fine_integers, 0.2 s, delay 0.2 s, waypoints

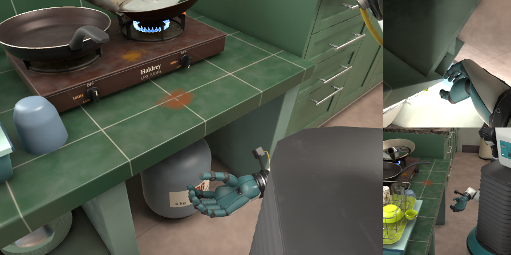R 313 -237 525, 78 26 57, 53 21 -82, 30, tips 15 25 124, 21 69 125, 4 69 125, -12 70 122, -27 72 109. Camera 298 182 1041, 6 -76 -64, -100 -9 2
31289,-23666,52460,-8252,6139,-11161,2972,1501,2456,12431,2100,6927,12540,405,6929,12520,-1245,6980,12177,-2745,7233,10908

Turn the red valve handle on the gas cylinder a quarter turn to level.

31197,-27705,50517,-5400,8059,-10813,2979,1502,2448,12353,2098,6946,12543,404,6931,12546,-1247,6974,12180,-2741,7317,10935
